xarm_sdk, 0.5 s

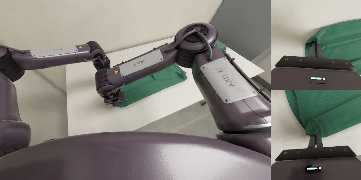R 369 111 57, 20 3 -98, 15 -99 0, 4. L 548 184 56, 24 3 -97, 14 -99 0, 4. Base. Head 0 58. Camera 125 3 600, 53 0 -85, 0 -100 0
right.set_servo_cartesian([369.5, 110.9, 56.5, -179.9, -11.8, 8.3])
right.set_gripper_position(29)
left.set_servo_cartesian([547.9, 184.4, 56.2, 179.8, -14.0, 8.0])
left.set_gripper_position(33)
base.move(0.0, 0.0, 0.0)
head.move(0.0, 58.0)

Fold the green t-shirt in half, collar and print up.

right.set_servo_cartesian([360.0, 132.3, 24.1, -179.8, -11.9, 8.3])
right.set_gripper_position(28)
left.set_servo_cartesian([538.0, 206.0, 24.2, 179.9, -14.1, 8.0])
left.set_gripper_position(0)
base.move(0.0, -0.2, 0.0)
